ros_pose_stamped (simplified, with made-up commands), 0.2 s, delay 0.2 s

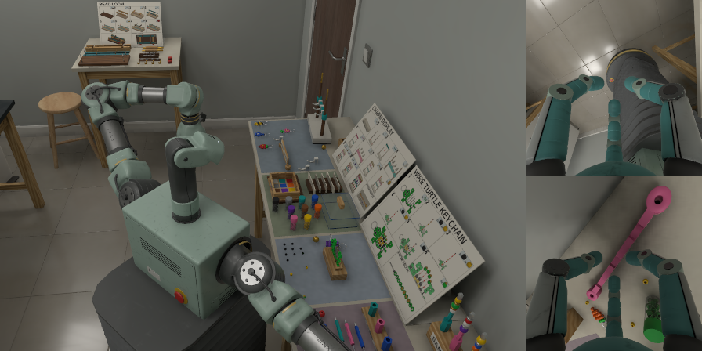R 191 -866 839, 33 -17 -93, -82 43 -37, 36, tips 0 -26 147, 23 13 147, -22 13 147. L 328 316 1036, 0 0 -100, 76 -65 0, 32, tips 0 24 146, 21 -12 147, -21 -12 147. Base. Camera -445 -598 1867, 63 49 -61, 63 -77 3
right_pose: {position: {x: 0.1914, y: -0.8657, z: 0.8392}, orientation: {x: -0.511, y: 0.838, z: -0.162, w: 0.099}}
right_gripper: {position: 0.0361}
right_thumb: {thumb_x: 0.0000, thumb_y: -0.0263, thumb_z: 0.1468}
right_index: {index_x: 0.0225, index_y: 0.0129, index_z: 0.1467}
right_middle: {middle_x: -0.0224, middle_y: 0.0128, middle_z: 0.1467}
left_pose: {position: {x: 0.3275, y: 0.3160, z: 1.0364}, orientation: {x: -0.907, y: -0.421, z: 0.002, w: 0.001}}
left_gripper: {position: 0.0324}
left_thumb: {thumb_x: 0.0000, thumb_y: 0.0244, thumb_z: 0.1462}
left_index: {index_x: 0.0208, index_y: -0.0119, index_z: 0.1466}
left_middle: {middle_x: -0.0210, middle_y: -0.0121, middle_z: 0.1466}
base: {forward: 0.0000, left: 0.0000, turn_left: 0.000}

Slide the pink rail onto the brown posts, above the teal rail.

right_pose: {position: {x: 0.1910, y: -0.8662, z: 0.8177}, orientation: {x: -0.510, y: 0.839, z: -0.162, w: 0.100}}
right_gripper: {position: 0.0366}
right_thumb: {thumb_x: 0.0000, thumb_y: -0.0260, thumb_z: 0.1471}
right_index: {index_x: 0.0235, index_y: 0.0132, index_z: 0.1466}
right_middle: {middle_x: -0.0221, middle_y: 0.0135, middle_z: 0.1468}
left_pose: {position: {x: 0.3275, y: 0.3160, z: 1.0366}, orientation: {x: -0.907, y: -0.421, z: 0.002, w: 0.000}}
left_thumb: {thumb_x: 0.0000, thumb_y: 0.0240, thumb_z: 0.1465}
left_index: {index_x: 0.0207, index_y: -0.0118, index_z: 0.1467}
left_middle: {middle_x: -0.0209, middle_y: -0.0121, middle_z: 0.1466}
